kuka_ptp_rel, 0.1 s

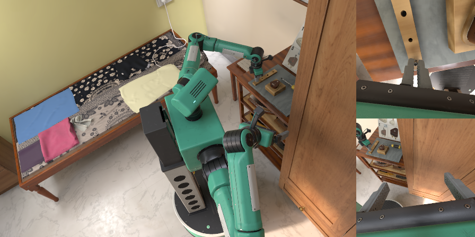R joints 12 106 64 134 -50 79 27, 284 -245 549, 68 39 -62, 61 -78 17, 110. L joints 82 71 -95 107 -96 79 29, 525 420 55, 0 0 -100, -13 -99 0, 8. Torso joints 558. Base. Camera 25 -734 1391, -4 62 -78, 95 -23 -23

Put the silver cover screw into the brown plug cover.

L: PTP_REL {A1 0.50, A2 0.17, A3 0.42, A4 0.25, A5 0.41, A6 0.81, A7 -0.01}
L: GRIP(0.5)
